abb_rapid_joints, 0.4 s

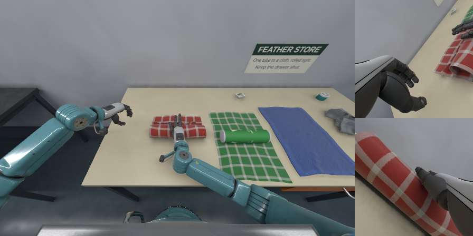R joints 27 8 -63 90 -46 -64 78, 511 -1 813, 55 0 -84, 84 0 55, 29, tips 56 104 74, 27 143 97, 4 153 102. L joints 27 51 -25 113 46 -52 12, 525 254 927, 24 -11 -97, -88 41 -26, 34, tips 15 -22 124, 21 -72 125, 4 -71 125. Torso joints 319. Base. Head 0 49. Camera 142 0 1372, 66 0 -75, 0 -100 0
T_ROB_R: MoveAbsJ [26.6,8.3,-63.2,89.6,-45.7,-64.1,78.3], vmax, fine, tool0;
T_ROB_R: g_MoveTo 29.3;
T_ROB_R: Set_thumb [55.8,103.9,74.0];
T_ROB_R: Set_index [26.9,142.9,96.7];
T_ROB_R: Set_middle [4.4,153.5,102.1];
T_ROB_L: MoveAbsJ [26.6,51.1,-25.2,113.2,46.4,-52.0,11.8], vmax, fine, tool0;
T_ROB_L: g_MoveTo 34.1;
T_ROB_L: Set_thumb [15.1,-22.4,124.1];
T_ROB_L: Set_index [21.2,-71.6,125.0];
T_ROB_L: Set_middle [4.2,-71.5,125.2];
Set_torso [318.9];
Set_base [0.0,0.0,0.0];
Set_head [0.1,48.8];

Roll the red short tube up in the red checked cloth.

T_ROB_R: MoveAbsJ [25.4,8.6,-63.2,90.4,-46.6,-63.7,80.1], vmax, fine, tool0;
T_ROB_R: g_MoveTo 29.8;
T_ROB_R: Set_thumb [55.9,104.0,74.9];
T_ROB_R: Set_index [26.9,142.8,97.1];
T_ROB_R: Set_middle [4.4,153.6,101.9];
T_ROB_L: g_MoveTo 34.2;
T_ROB_L: Set_thumb [15.1,-22.9,124.0];
T_ROB_L: Set_index [21.2,-71.7,125.0];
T_ROB_L: Set_middle [4.3,-70.8,125.1];
